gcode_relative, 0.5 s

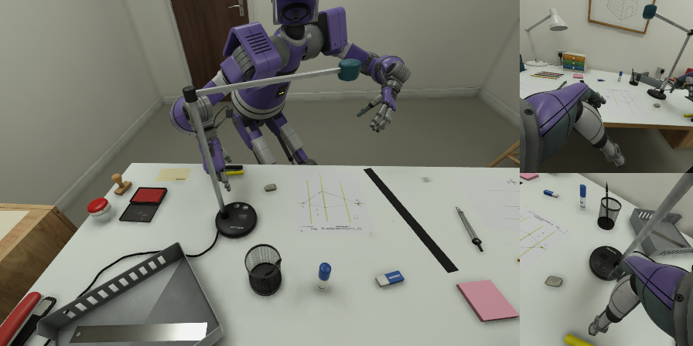R 266 -440 92, -13 35 -93, 75 -58 -33, 62, tips 15 -6 124, 15 99 125, 7 43 74, -10 40 66. L 405 92 125, -30 -65 -70, -83 54 -14, 96, tips 15 12 123, 21 -106 124, 4 -106 125, -13 -107 122. Camera 817 -687 602, -62 42 -66, 61 78 -8

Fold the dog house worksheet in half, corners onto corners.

T1 G91 G1 X88.6 Y69.7 Z-13.5 A-2.0 B-1.3 C-0.6 S62.1
